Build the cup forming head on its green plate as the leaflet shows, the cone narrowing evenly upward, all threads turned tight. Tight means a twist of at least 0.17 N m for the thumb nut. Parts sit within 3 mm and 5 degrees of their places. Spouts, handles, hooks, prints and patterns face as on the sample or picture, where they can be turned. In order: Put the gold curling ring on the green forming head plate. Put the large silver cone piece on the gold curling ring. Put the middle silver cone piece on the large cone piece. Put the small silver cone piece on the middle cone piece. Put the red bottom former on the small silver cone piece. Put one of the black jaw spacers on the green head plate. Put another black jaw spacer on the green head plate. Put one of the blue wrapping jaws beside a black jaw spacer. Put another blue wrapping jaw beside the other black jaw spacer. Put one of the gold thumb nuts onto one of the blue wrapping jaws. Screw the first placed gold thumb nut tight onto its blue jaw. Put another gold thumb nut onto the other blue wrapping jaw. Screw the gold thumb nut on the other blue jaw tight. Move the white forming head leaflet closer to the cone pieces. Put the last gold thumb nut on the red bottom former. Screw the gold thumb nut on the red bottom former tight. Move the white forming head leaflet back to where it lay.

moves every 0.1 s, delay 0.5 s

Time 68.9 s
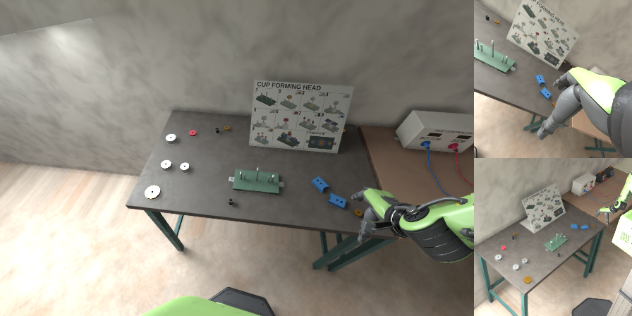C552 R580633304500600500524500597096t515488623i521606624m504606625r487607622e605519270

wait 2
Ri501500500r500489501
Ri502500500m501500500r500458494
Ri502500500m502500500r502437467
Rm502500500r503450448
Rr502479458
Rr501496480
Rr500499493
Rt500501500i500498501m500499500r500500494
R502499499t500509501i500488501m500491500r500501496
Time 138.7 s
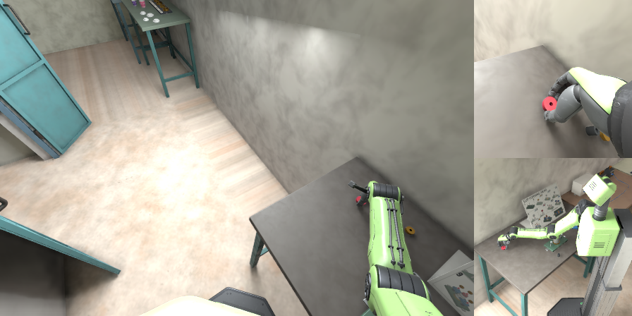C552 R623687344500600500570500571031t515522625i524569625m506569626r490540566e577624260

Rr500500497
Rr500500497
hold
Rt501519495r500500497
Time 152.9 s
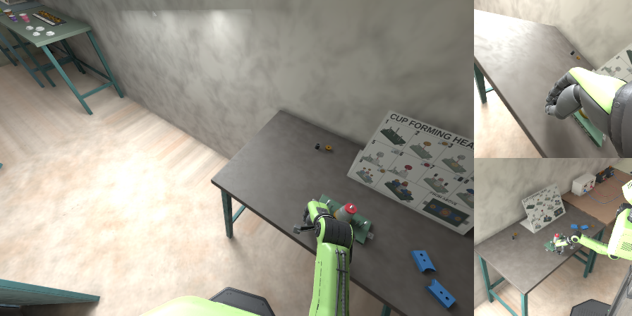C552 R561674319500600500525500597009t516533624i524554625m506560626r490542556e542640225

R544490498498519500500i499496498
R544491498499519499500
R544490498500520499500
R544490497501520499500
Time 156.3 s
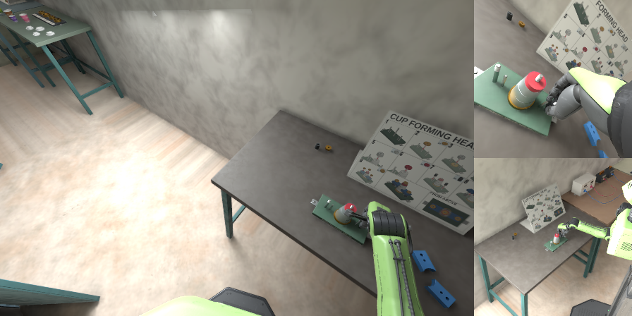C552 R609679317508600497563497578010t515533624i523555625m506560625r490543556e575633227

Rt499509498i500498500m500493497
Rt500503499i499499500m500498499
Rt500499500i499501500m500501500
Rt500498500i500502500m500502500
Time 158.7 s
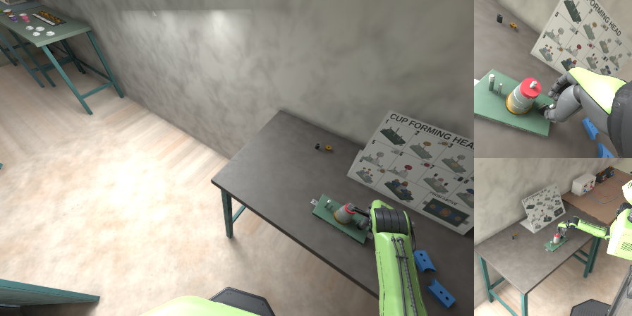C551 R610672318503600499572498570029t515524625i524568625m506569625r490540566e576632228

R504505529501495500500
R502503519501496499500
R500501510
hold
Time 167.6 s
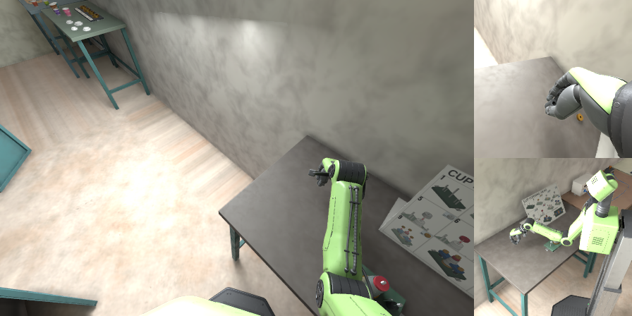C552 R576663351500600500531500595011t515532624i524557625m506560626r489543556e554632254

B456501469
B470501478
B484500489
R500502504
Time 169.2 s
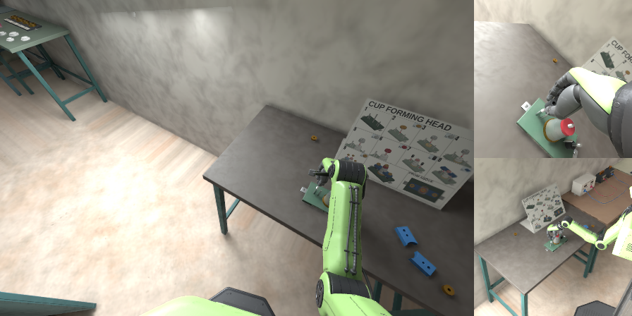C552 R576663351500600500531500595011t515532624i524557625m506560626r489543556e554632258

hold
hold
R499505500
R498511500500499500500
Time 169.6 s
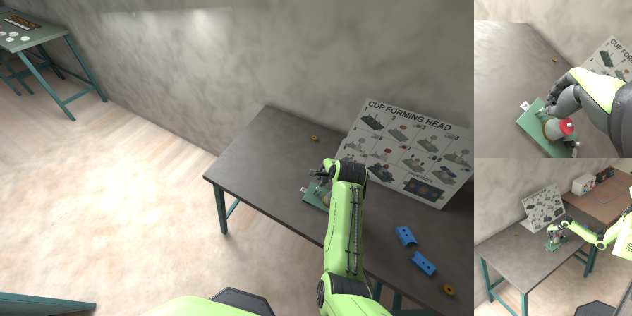C552 R577663351500600500532500595011t515532624i524557625m506560626r489543556e555632258

R497513500
R498511500
R499510500
R500510500
R500512500t499513496i499496499m500491496
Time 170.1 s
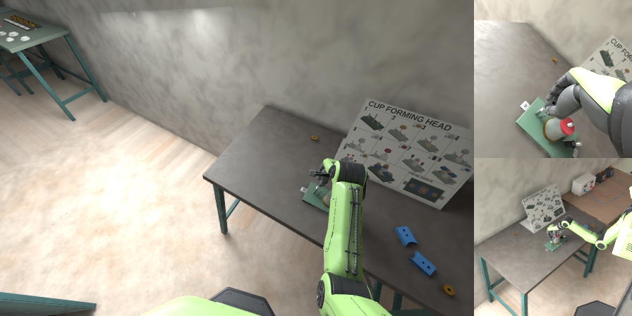C552 R577665351500600500532500595011t515532624i524557625m506560626r489543556e554632258

R500517500
R500522500
R500526500500499500500
R500522499
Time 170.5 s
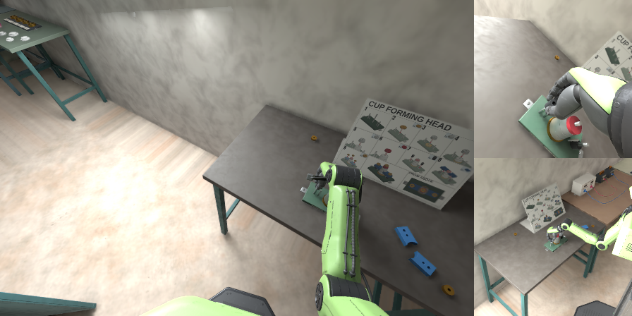C552 R576669351500600500532500595011t515532624i524557625m506560626r489543556e554633257

R500515499t500514496i499495498m499490496
R500507500500500500500
Ri499494498m500490495
Rt501515495m500490495
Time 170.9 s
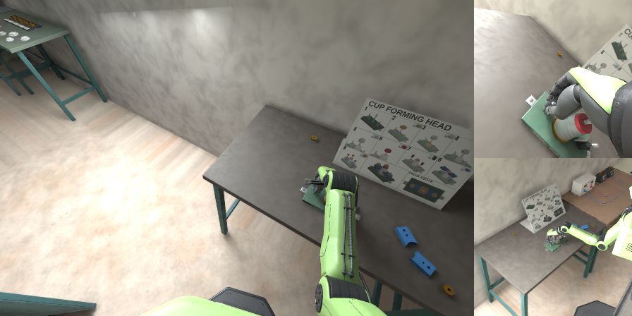C552 R576678351500600500531500595012t515532624i524557625m506560626r489543556e553633257

Rt501516495
Rt500512497i499496499m499492497
Rt500504499i499499500m500497499
Rt500499500i500501500m500501500
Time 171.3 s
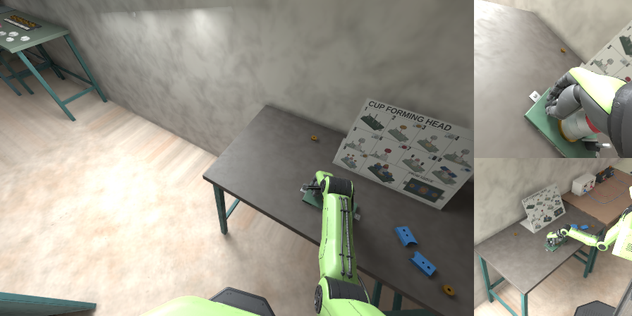C552 R576682351500600500531500595011t515532625i524557625m506559626r489543556e553633256

Rt500498500i500502500m500502500
Rt500497500i500503500m500503500
Rt500496500i500504500m500504500
Rt500494500i500509500m500508500r500498504
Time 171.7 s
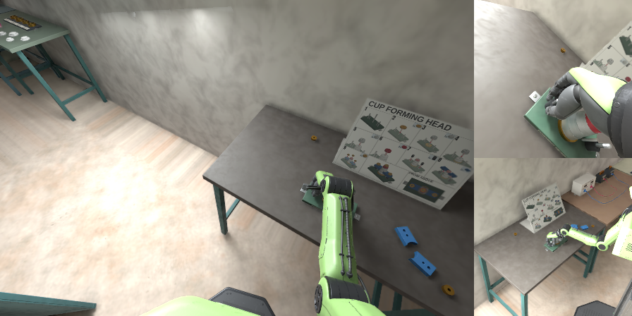C552 R576682351500600500531500595012t515531625i524557625m506560626r489543556e553633256

Rt500497500i500508500m500506500r500499505
Rr501499505
Rr501499506
hold
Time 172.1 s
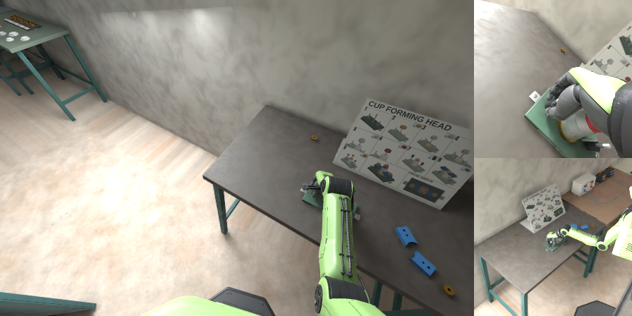C552 R576682351500600500531500595019t515528625i524561625m506563626r489543556e553633256

Rr500499504
hold
hold
R500492500
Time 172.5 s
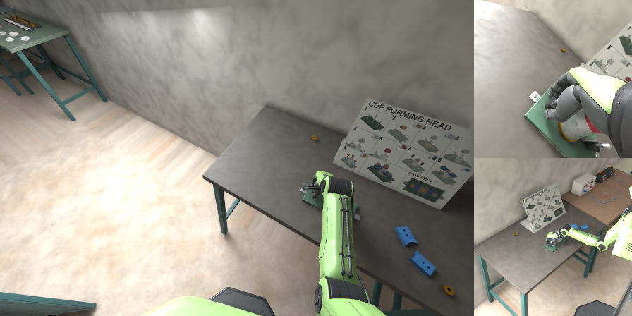C552 R576682351500600500531500595029t515525625i524568625m506569626r490541562e553633256

R500483500
R500471500
R500463500500501500500
R500459500
R500460500
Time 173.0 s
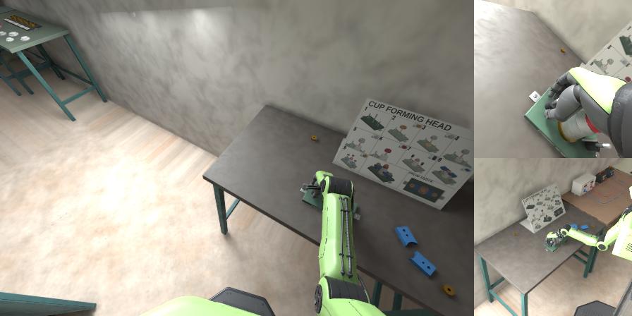C552 R576682351500600500531500595029t515525625i524568625m506569626r490540566e553633256

R500468500
R500478501
R499489500
R499496500
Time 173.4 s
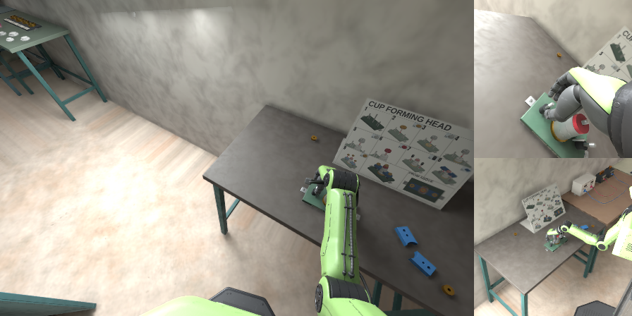C552 R576669351500600500532500595029t515525625i524568625m506569626r490540566e554632258

hold
hold
hold
hold
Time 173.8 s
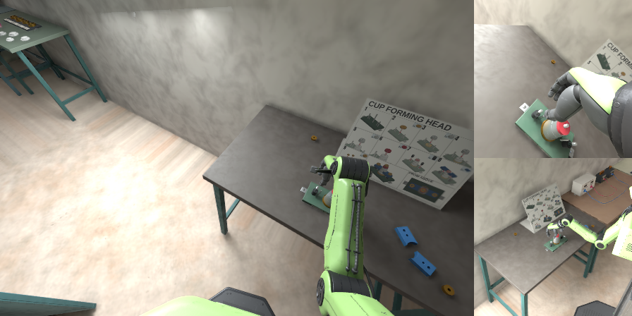C552 R576657351500600500532500595029t515525625i524568625m506569626r490540566e555631260

B502500494
B505500483
B510500470
R502501500 B514500458
B517499447
B519499438
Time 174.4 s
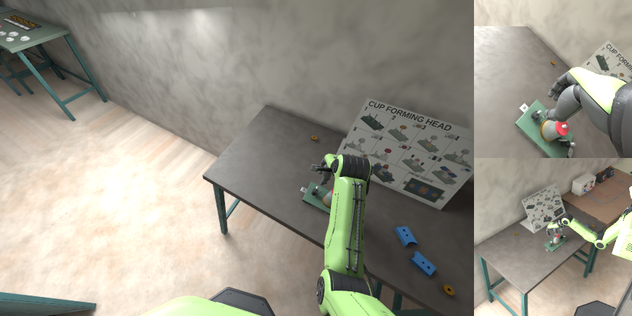C552 R576657351500600500532500595029t515525625i524568625m506569626r490540566e555631260

B522499431
R500499499500501500500 B524498426
R501500500 B525498420
B526498419
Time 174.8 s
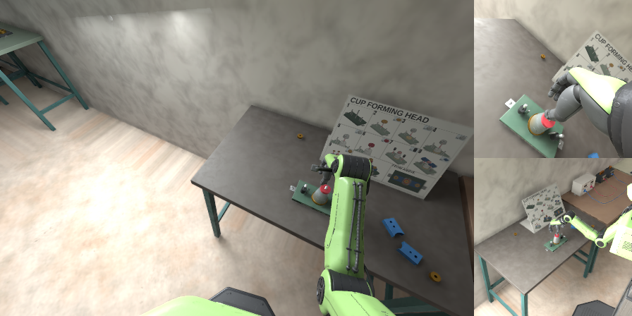C552 R577657351500600500532500595029t515525625i524568625m506569626r490540566e555631260

R501500500500500500500 B526498420
B525498422
B523498426
R499500499 B522498433
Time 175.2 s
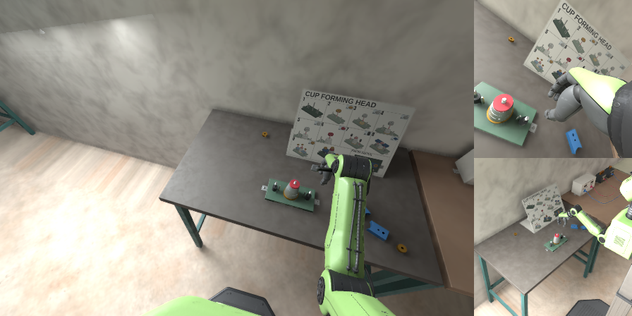C552 R577657351500600500533500595029t515525625i524568625m506569626r490540566e555631260

B519499440
B516499450
B512499460
R499499500 B509499472
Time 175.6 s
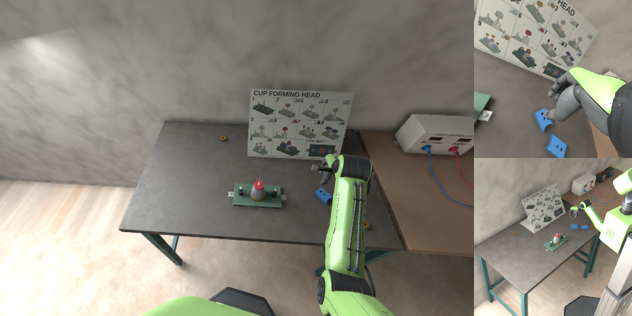C552 R577657351500600500533500595029t515525625i524568625m506569626r490540566e555631260

B505499484
hold
hold
hold
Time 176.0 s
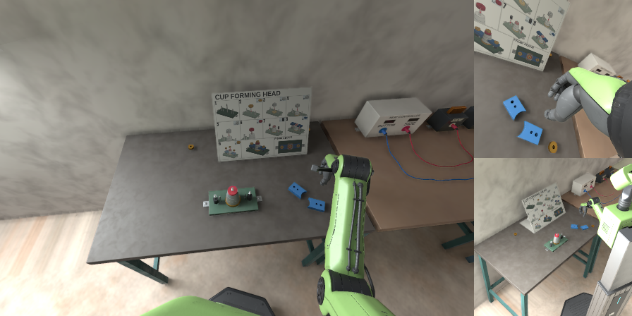C552 R576657351500600500532500595029t515525625i524568625m506569626r490540566e555631259

R498506497500500500500t500493500i500508500m500507500 B500500500
R496514494500499500500t500487500i500514500m500513500
R493524489500498500500
R491530486500498500500
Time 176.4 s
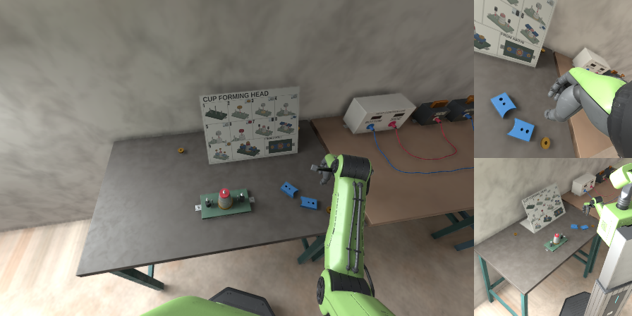C552 R576657351500600500532500595029t515525625i524568625m506569626r490540566e555631260

R490534483500498500500
R490532483500498500500
R492525486500498500500
R494517490
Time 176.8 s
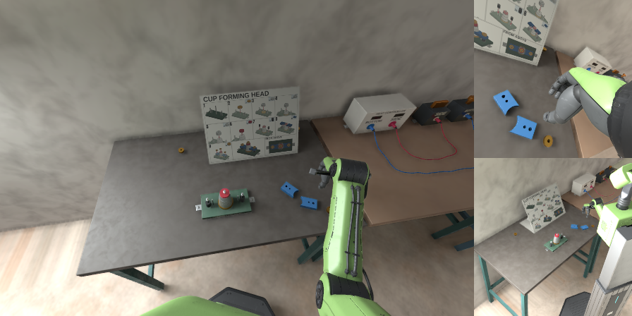C552 R575662349500600500531500595051t515514625i524580626m506580626r490540566e553633256

R496508495
R498503498
hold
hold
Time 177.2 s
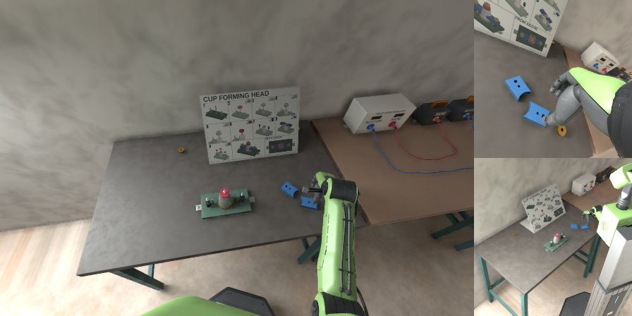C552 R571675342500600500529500596055t515512625i524582625m506582626r490540566e550636248

hold
R503505499i500499500
R506510498500501499500
R507517498500502500500
R506519499501502500500t500501500
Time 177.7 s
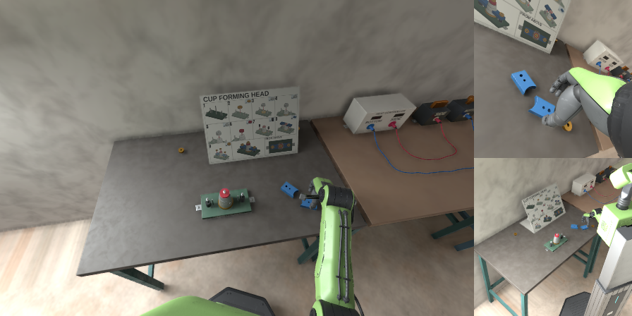C552 R570677341500600500528500596055t515512625i524582625m506582626r490540566e549637246

R504519499
R502515499
hold
R500502500
R500500500
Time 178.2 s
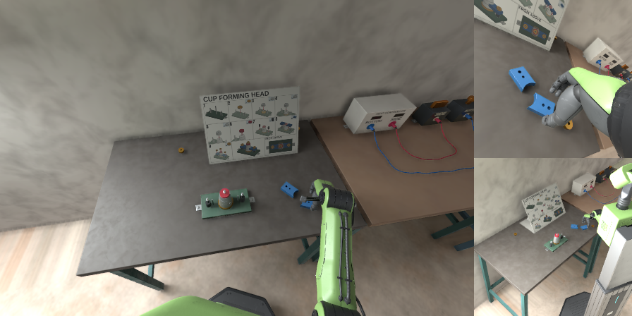C552 R572681340500600500529500596055t515512625i524582625m506582626r490540566e550637246

hold
hold
Rt500505500i500495500m500494500
hold
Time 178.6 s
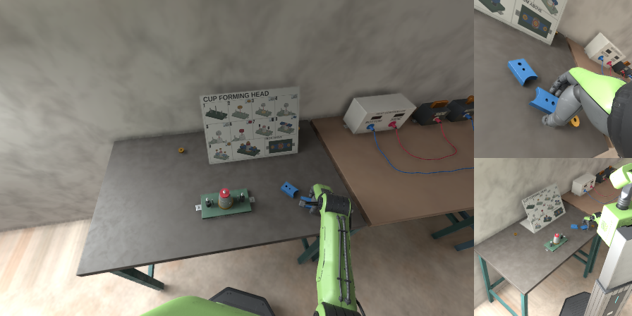C552 R573687340500600500530499595054t515512625i524581625m506582626r490540566e550637245

Ri500495500m500494500
Rt500504500i500495500m500494500
Rt500504500i500495500m500494500
Rt500504500i500495500m500494500
Rt500505500i500495500m500498499
Rt500500499i500494500
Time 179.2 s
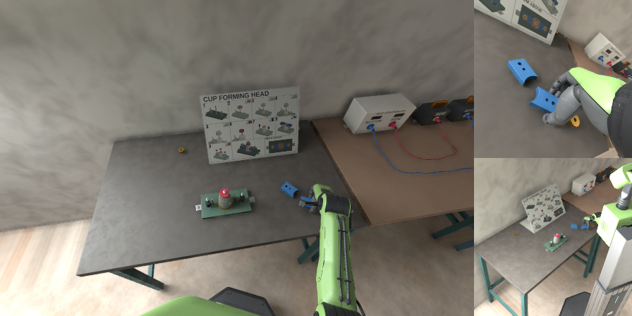C552 R573687340500600500530499595045t515517625i524577626m506576626r490540566e551637245

Rt500506499i499498500m500496499
Rt501514497i499495498m500492498r500500498
Rt502522495i499492498m500490497r500500497
Rt502523495i499491498m500489497r500500497
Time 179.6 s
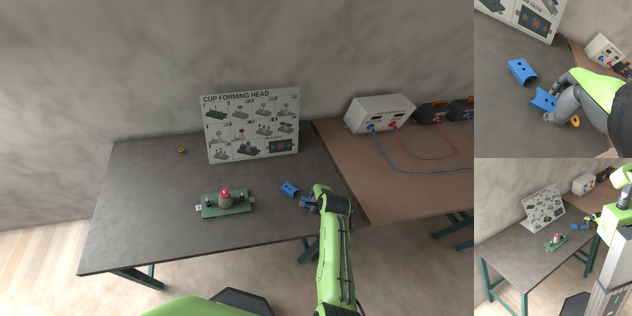C552 R573687340500600500530499595037t515519625i524571626m506572626r490540566e551637245

Rr500500497
Rr500500497
Ri499490497m499489496r500500497
Rr500500497
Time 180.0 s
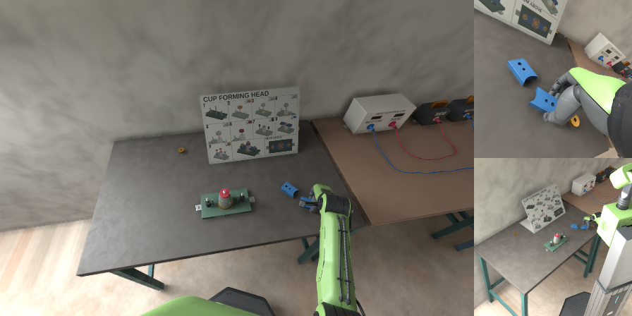C552 R573687340500600500530499595035t515520624i524570625m507570626r490540564e550637245

hold
R500496500r500501497
R500489500
R498482507
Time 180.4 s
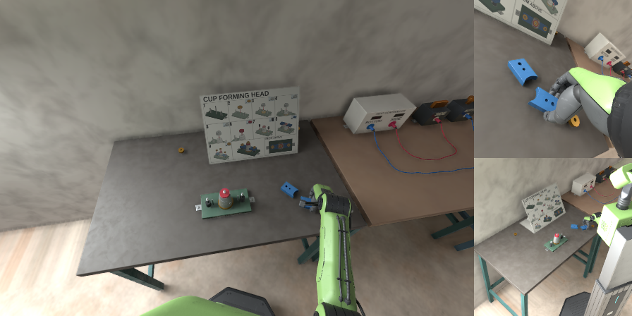C552 R573687340500600500530499595035t515521624i524570625m507570626r490540560e550637245

R494478518499498501500r500501499
R490476530499495501500
R486477540500493500500
R483477543500492500500
R481475543500491500500
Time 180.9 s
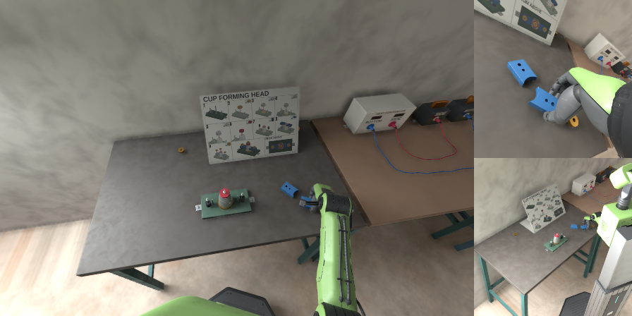C552 R573684340500600500530500595035t515520624i524570625m506570625r490541557e551637245

R481475539500492500500
R482476533501492500500
R485480525501494500500
R488485518500495500500
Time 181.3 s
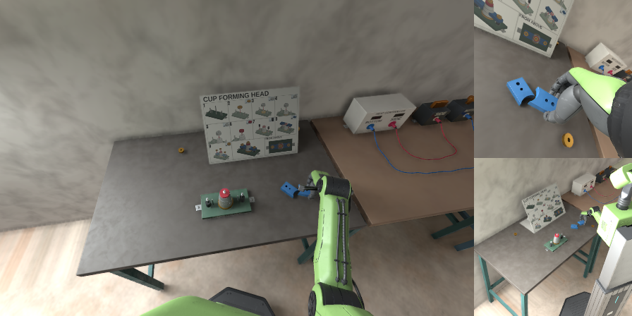C552 R569675353500600500523500597035t515520624i524570625m506570625r490542556e549632260

R493491511500497500500
hold
hold
hold
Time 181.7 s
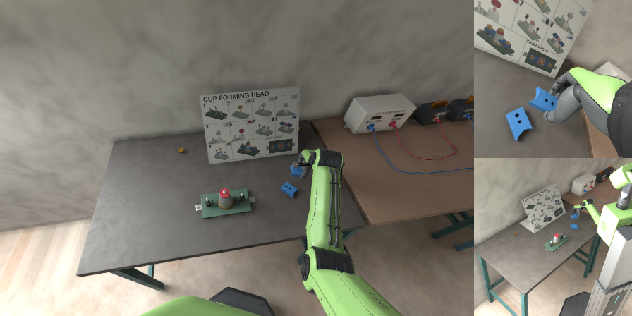C552 R561665368500600500512500599035t515520624i524570625m506570625r490542556e547625274

B500500499
B495500492
R500499500 B486500478
B475501461
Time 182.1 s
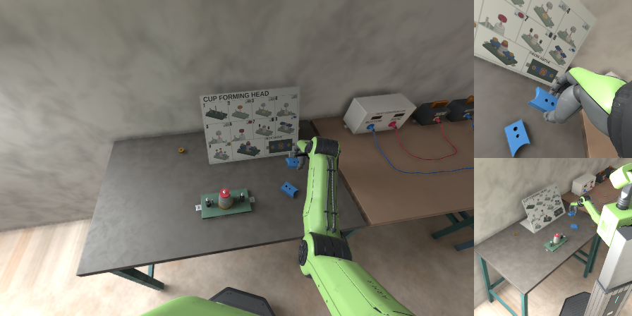C552 R559662372500600500508500600035t515520624i524570625m506570625r490542556e546622277

R501496496 B466502446
R501497495 B459502435
B454503429
B451503425
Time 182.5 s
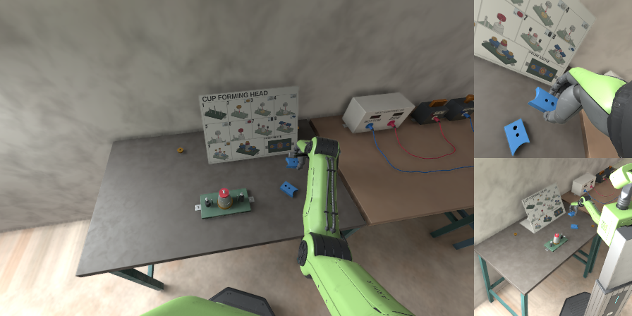C552 R559663371500600499508501600035t515520624i524570625m506570625r490542556e546622275

B451504424
B453503428
B457503435
R500500501500500500500 B464502446
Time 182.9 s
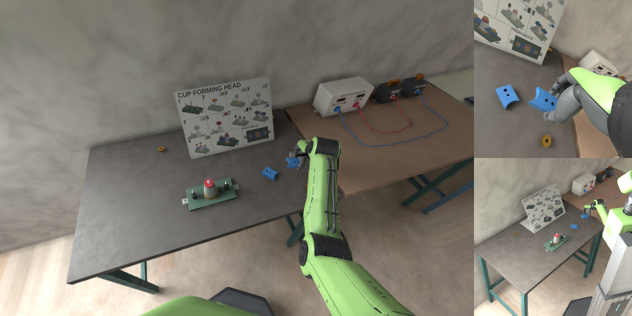C552 R559662372500600500508500600035t515520624i524570625m506570625r490542556e546623276

R500500502 B473502458
R499501503 B483501475
hold
R498501503 B499501507
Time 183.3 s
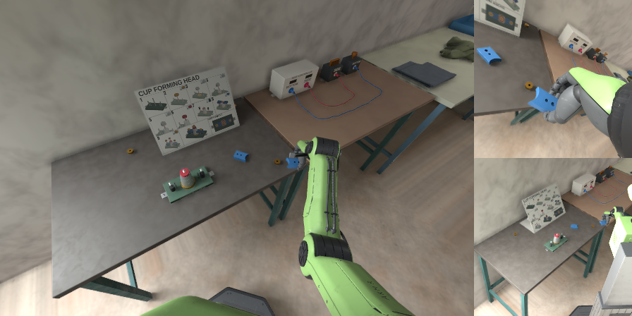C551 R559662372500600500508500600035t515520624i524570625m506570625r490542556e546623277

B501501520
B501501533
B500501544
R499499499 B500501555
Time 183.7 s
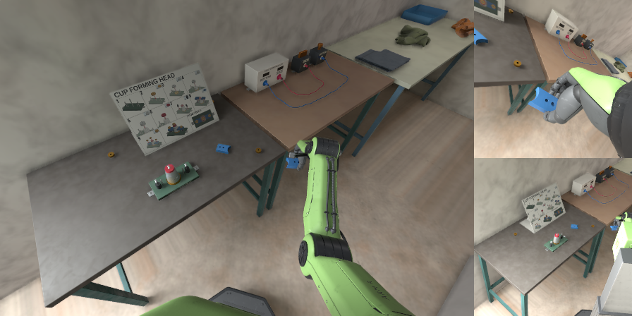C551 R559662372500600500508500600035t515520624i524570625m506570625r490542556e546623277

B500501564
R498500501 B500501572
R499500501500499500500 B500501577
R499499500 B500501580
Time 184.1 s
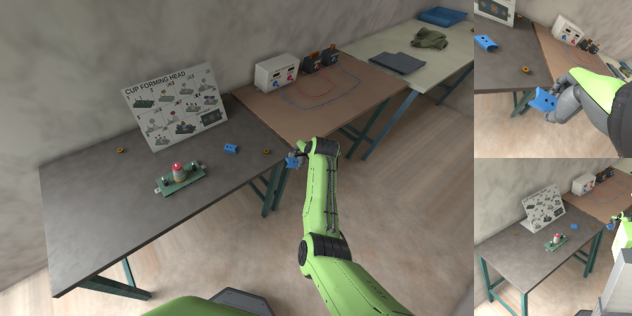C552 R559662372500600500508500600035t515520624i524570625m506570625r490542556e546623277

B500501581
Rt500521495i499491498m500490497r500501499 B499501579
B499501575
B499501570
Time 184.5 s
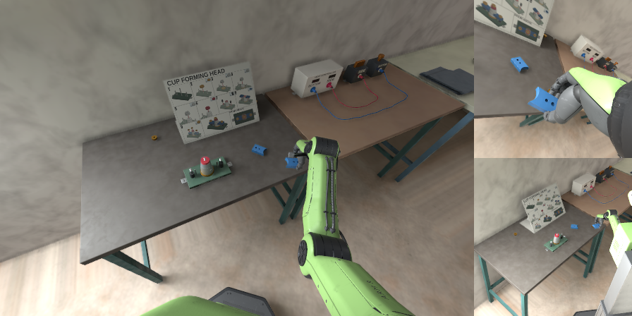C552 R558662372500600500508500600035t515520624i524570625m506570625r490542556e546622276

B500501562
B500501552
B500501540
B499501528
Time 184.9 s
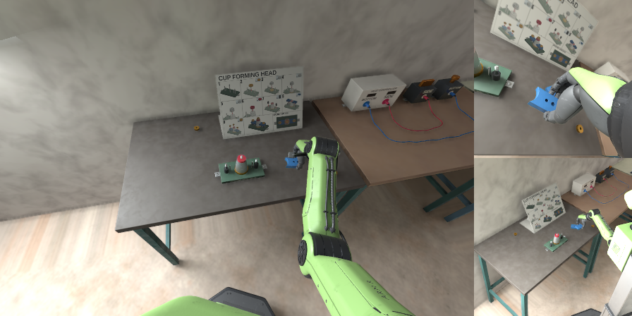C552 R558662372500600500508500600035t514521624i524570625m507570626r490543555e546622277

R501499499 B499501516
R502499499500501500500
R501499499t502521495m499489497
hold
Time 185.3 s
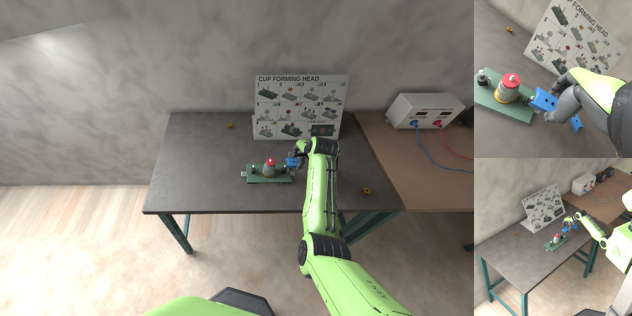C552 R559662372500600500508500600035t514521624i524570625m507571626r490543555e546622276

hold
R497499503500499500500 B500500500
R494499506500498500500
R495499506
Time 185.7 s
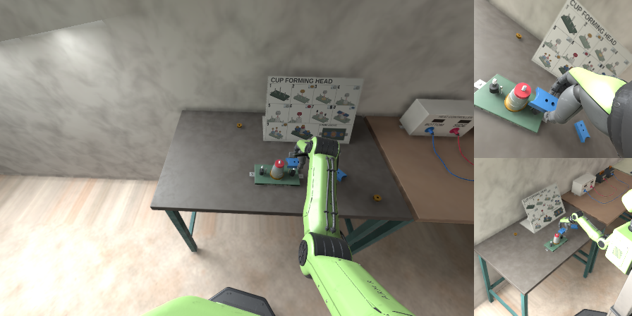C552 R559662372500600500508500600035t514521624i524570625m507571626r490543555e546623277

hold
hold
hold
hold
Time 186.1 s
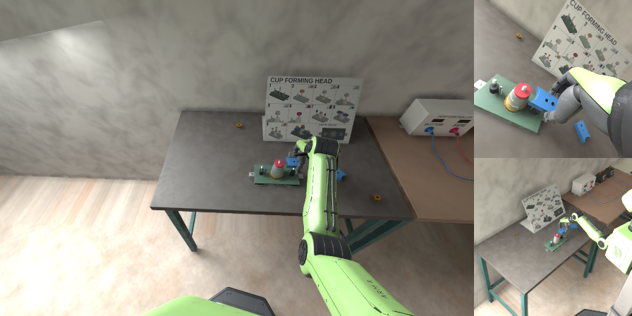C552 R558662373500600500507500600035t514521624i524570625m506571626r490543555e546622278

R500506500
R500512500
R500515500
R500513500
